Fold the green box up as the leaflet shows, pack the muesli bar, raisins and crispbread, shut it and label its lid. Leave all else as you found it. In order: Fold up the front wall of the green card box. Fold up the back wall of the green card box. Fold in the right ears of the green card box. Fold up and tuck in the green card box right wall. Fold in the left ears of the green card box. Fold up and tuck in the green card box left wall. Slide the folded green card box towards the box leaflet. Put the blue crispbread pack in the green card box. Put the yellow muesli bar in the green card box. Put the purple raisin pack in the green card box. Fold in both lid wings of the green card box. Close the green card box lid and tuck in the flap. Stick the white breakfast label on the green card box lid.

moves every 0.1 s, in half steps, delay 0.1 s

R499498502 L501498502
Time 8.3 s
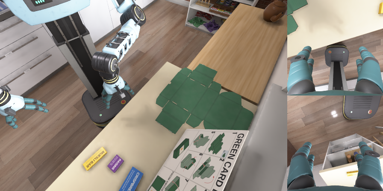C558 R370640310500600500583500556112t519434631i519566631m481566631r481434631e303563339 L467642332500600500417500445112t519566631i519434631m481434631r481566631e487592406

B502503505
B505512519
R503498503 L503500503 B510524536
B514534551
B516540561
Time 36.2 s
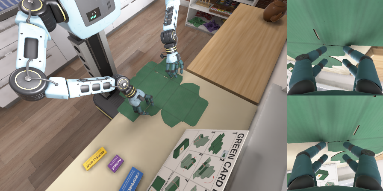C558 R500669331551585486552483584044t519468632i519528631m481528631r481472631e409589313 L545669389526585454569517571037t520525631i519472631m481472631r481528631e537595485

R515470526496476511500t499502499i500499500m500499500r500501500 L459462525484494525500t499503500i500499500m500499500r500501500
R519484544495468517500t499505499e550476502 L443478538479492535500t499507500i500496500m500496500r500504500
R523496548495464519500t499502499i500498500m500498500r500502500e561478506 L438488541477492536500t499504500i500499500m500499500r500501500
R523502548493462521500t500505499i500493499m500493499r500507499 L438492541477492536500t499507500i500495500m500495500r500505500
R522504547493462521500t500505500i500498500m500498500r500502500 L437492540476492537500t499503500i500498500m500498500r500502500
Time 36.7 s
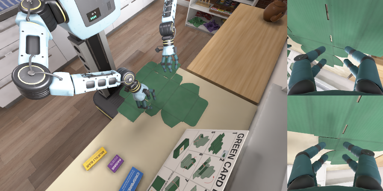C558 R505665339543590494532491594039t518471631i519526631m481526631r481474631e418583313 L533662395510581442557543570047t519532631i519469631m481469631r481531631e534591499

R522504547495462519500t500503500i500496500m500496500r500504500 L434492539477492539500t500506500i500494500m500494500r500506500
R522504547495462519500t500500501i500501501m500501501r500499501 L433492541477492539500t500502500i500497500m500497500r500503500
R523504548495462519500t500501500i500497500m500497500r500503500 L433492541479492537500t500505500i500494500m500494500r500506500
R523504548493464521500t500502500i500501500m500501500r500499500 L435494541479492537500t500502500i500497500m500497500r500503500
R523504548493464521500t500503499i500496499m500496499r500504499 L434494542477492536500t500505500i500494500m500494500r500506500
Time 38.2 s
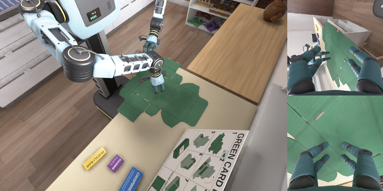C558 R516668362510600502471501596030t519477632i519523631m481523631r481477631e447583328 L501659415471546416515589543069t518543631i519457631m481457631r481543631e529578512

R518518539495468517500 L438524531470528514500e514540469
R512522528496478511500 L450546514472524512500e520562448
R504526515 L464564493476518511500e517580438
R498526504 L488554472483510508500e509572444
R497524500500500500500 L511530459491504505500e503548462
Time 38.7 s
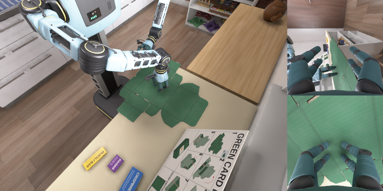C558 R519673369500600500454501589028t519478631i519522631m481522631r481478631e455586338 L490668418452523415511597520069t518543631i519457631m481457631r481543631e533591502

R497524500 L523496461e500516487
L525472470e499492508
L523454477e499476521
L521446481
Rt500501500r500501500 L527444476
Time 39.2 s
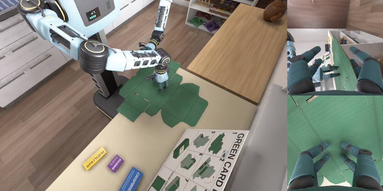C558 R519673369500600499454501589028t519477631i519522630m481521630r481477631e456587339 L494663412452522415510598519069t518543631i519457631m481457631r481548630e532590503

L535448470r500494501
Rr500502500 L543458464r500491501
L547470460r500490501
Rt500502500m500502501 L551484458r500491501
L551498458r500492501
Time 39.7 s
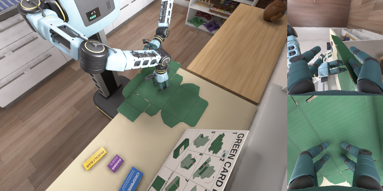C558 R519673369500600499454501589028t519477631i519521630m481521630r481477631e456587339 L503655406452522415510598519069t518543631i519457631m481457631r481544631e534586502

Ri500502502m500502502r500503500 L543508461
L536510469r500494500
Rt500503500 L524494481
Rm500503502 L513470497r500499500
Rt499503500r500503500 L507452509r500502500
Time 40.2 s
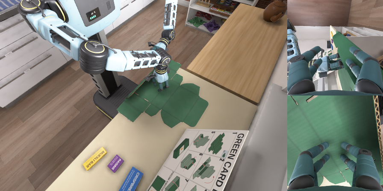C558 R519673369500600500454500589028t519477631i519522631m481521631r481477631e456587339 L509654400452521415510598519069t518543631i519457631m481457631r481537631e536586498

R496522498t499497500i500507501m500508501r500498500 L510444515r500503500
R493506498500498500500t499495500i500510501m500511501r500495500 L539462517r500504500
R490490497500494500500i500509501m500510501r500496500 L573484519r500504500
R478482492500482500500t500486500i500519501m500519501r500486500 L599504519r500504500
R463478486499470498500t500494500i500509500m500509500r500494500e481474466 L606512518t500501500i500499500m500499500r500503500
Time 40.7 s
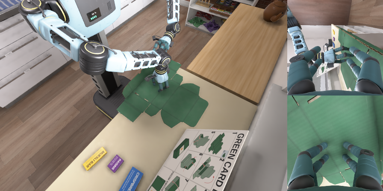C558 R518672368500600500450500587043t518472631i519531632m481531632r481473631e455586337 L521648404452521415511598519069t519543631i519457631m481457631r481541631e535580503

R452482482499462498500t501487500i500512499m500512499r500486500 L603518505502494499500
R450488481500460500500t501495500i500502499m500502499r500494500 L603522488503486498500t500501500r500502500
R450490481500458500500t500487500i500510499m500510499r500486500 L599528467505478496500t500501500i500499500m500499500
R448494485501460502500t500495500i500503500m500503500r500494500 L596532454508474497500t500502500i500498500m500498500r500502500
R449502497501470502500t500492500i500508500m500508500r500490500 L590532446509472495500
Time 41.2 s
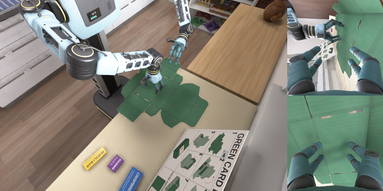C558 R508669365501600499428501570068t519458631i519542631m481542631r481459631e449582330 L542652402459524412510597521071t519544631i519457631m481457631r481543631e538582496

R452510510501482502500r500494500 L584534449509472495500t500501500
R466510514498492501500t500496500 L563542460508478497500
L539550475505484496500
L516540488
hold
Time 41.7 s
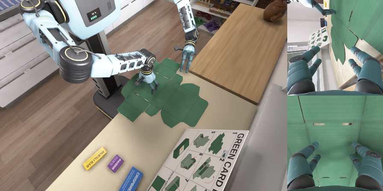C558 R501670366500600499421501561079t519452631i519548631m481548631r481452631e445581326 L558662393474529408508596528073t519545631i519455631m481455631r481544631e539590484

L499506498
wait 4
R499500498
hold
R499500498 L499500498
hold
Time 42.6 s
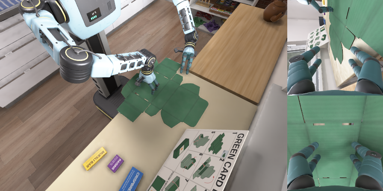C558 R501670366500600499421500561079t519452631i519548631m481548631r481452631e445581326 L558663393475529408509596528073t519545631i519455631m481455631r481544631e539591484

hold
L497498500
hold
R494504499
R489512499
R486518498496500495500
R487518500489500486500
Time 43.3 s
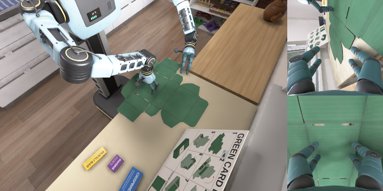C558 R500672366500600499421501561079t519452631i519548631m481548631r481452631e445582326 L558663393475529408508596528073t519545631i519455631m481455631r481544631e539591484

R490512503484500477500e502490499 L494498489
R490508503480500475500e502490499 L488498466
R490508503479500473500e505496503 L483500442
R491510502478500472500 L481500428
R491510502480500475500 L480500426
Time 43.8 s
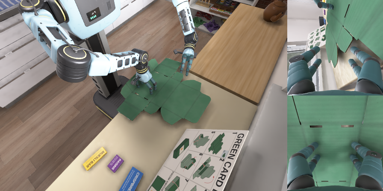C558 R499671366517598487423521560080t519451631i519547631m481547631r481451631e444579325 L556663386474529408509596528073t519545631i519455631m481455631r481544631e539592479

R496512501486500483500i500502501r500501500 L483498430501500502500
R499516498496500495500t500501500 L485498446
R502520493507500509500m500502501 L491498466500500500500
R504524492515500519500r500502500
R505526491519500524500t500502500i500503501 L500500497
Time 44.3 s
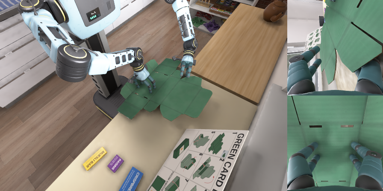C558 R499671366520597484423525559080t519451631i519547631m481547631r481451631e445579325 L553663374474529408508596528073t519545631i519455631m481455631r481544631e539594472

R505528491519500524500
R504530492519500524500t500502500i500504500m500503500r500502500
R502530496515500519500 L491498495500502497500
R500528497509500511500 L479496486500506487500
Rm500502501r500501501 L467494480500512477500t500498500
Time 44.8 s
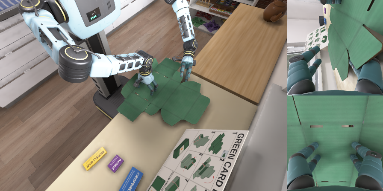C558 R500673365502600499421502561080t519452631i519548631m481548631r481452631e445581326 L553663374474529408509596528075t519546631i519455631m481455631r481545631e539595472

L457494475499516473500
Rt500500501m500501501 L455496479499518470500r500498500
L456498486498518468500t501496501
Rr500500501 L461498495497520464500t501495501r500497500e506486501
Rt500499501i500501501m500500501 L462498500497522464500
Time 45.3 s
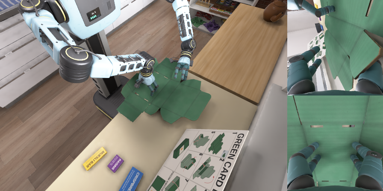C558 R500673365500600500421500561080t519453631i519549631m481549631r481453631e445581326 L546663371471536411535590525075t518547631i519455631m481455631r481547631e540592473

Rr500499501 L462498504499522463500r500496500
L465500504499522463500t501496500r500495500
Rt500498500 L469500506497522461500t501496500
Ri500501500r500498500 L471502508497522461500t501496500r500494500
Rm500499500 L473502508497520461500r500493500
